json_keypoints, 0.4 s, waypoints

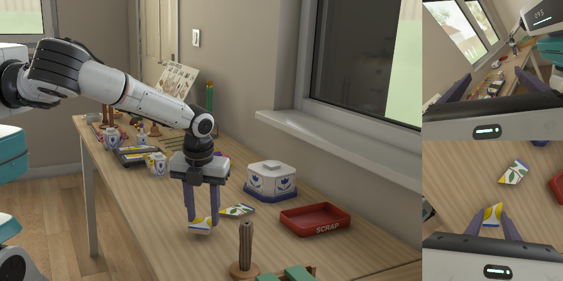R 102 -623 45, 21 -1 -98, -3 -100 0, 48. L 453 158 310, -13 -99 -7, -90 14 -40, 128. Base. Camera -767 -888 521, 92 26 -30, 28 -96 2
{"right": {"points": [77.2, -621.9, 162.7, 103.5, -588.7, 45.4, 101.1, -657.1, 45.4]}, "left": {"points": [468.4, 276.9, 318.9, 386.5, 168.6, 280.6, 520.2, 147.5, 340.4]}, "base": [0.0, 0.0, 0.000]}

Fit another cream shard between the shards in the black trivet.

{"right": {"points": [181.3, -517.9, 213.3, 212.7, -495.7, 96.0, 198.4, -552.4, 96.0]}, "left": {"points": [468.5, 277.0, 318.8, 386.6, 168.8, 280.6, 520.4, 147.7, 340.4]}, "base": [-0.2, 0.0, 0.000]}
